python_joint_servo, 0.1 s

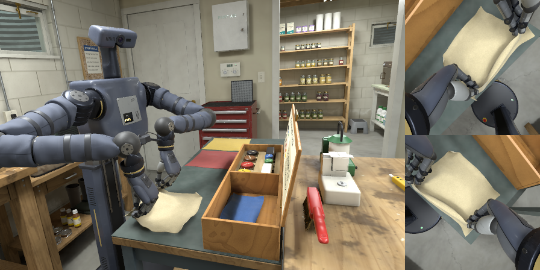R joints 51 76 -63 121 -98 78 -156, 361 -310 36, -55 -6 -84, 78 32 -53, 0, tips 15 44 125, 21 55 127, 2 49 126, -13 47 121, -27 49 109. L joints 68 3 -87 105 64 -89 94, 320 -127 25, -55 -6 -83, -83 16 54, 0, tips 16 -40 126, 22 -51 126, 8 -51 127, -13 -47 122, -28 -49 109. Torso joints 715. Base. Camera 854 -855 432, -41 88 -25, 91 41 -7
right.servo_j([0.894, 1.333, -1.093, 2.104, -1.705, 1.363, -2.715])
right.gripper.move(0.000)
right.move_thumb(0.015, 0.044, 0.125)
right.move_index(0.021, 0.055, 0.127)
right.move_middle(0.002, 0.049, 0.126)
right.move_ring(-0.013, 0.047, 0.121)
right.move_little(-0.027, 0.049, 0.109)
left.servo_j([1.189, 0.056, -1.526, 1.834, 1.122, -1.558, 1.648])
left.gripper.move(0.000)
left.move_thumb(0.016, -0.040, 0.126)
left.move_index(0.022, -0.051, 0.126)
left.move_middle(0.008, -0.051, 0.127)
left.move_ring(-0.013, -0.047, 0.122)
left.move_little(-0.028, -0.049, 0.109)
torso.move(0.715)
base.move(0.000, 0.000, 0.000)

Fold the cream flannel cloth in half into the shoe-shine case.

right.servo_j([0.888, 1.345, -1.092, 2.117, -1.711, 1.346, -2.713])
right.move_thumb(0.019, 0.080, 0.106)
right.move_index(0.019, 0.030, 0.116)
right.move_middle(0.005, 0.039, 0.121)
right.move_ring(-0.013, 0.048, 0.122)
right.move_little(-0.028, 0.049, 0.109)
left.servo_j([1.192, 0.053, -1.531, 1.839, 1.111, -1.561, 1.656])
left.move_thumb(0.020, -0.079, 0.105)
left.move_index(0.018, -0.028, 0.115)
left.move_middle(0.005, -0.038, 0.120)
left.move_ring(-0.013, -0.048, 0.122)
